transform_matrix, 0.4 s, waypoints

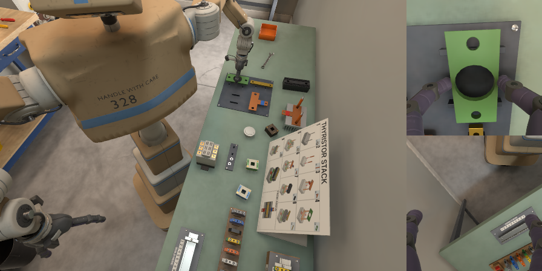R 313 -352 290, 0 0 -100, 0 100 0, 126, tips 0 -74 146, 0 74 147. L -80 587 24, 0 -1 -100, -63 77 0, 54, tips 0 36 146, 0 -35 147. Base. Camera 567 -106 918, -43 29 -86, 57 82 -1
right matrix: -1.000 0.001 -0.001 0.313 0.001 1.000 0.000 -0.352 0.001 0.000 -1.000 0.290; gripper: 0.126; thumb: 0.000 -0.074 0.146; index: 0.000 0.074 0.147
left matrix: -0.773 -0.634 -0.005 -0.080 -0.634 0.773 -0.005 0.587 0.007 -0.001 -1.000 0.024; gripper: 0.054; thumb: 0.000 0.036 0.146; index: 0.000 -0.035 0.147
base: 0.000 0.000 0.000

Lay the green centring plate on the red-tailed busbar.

right matrix: -1.000 0.001 -0.001 0.313 0.001 1.000 0.001 -0.352 0.001 0.001 -1.000 0.290
left matrix: -0.787 -0.617 0.002 -0.076 -0.617 0.787 -0.004 0.588 0.000 -0.004 -1.000 0.043; gripper: 0.039; thumb: 0.000 0.029 0.145; index: 0.000 -0.025 0.145
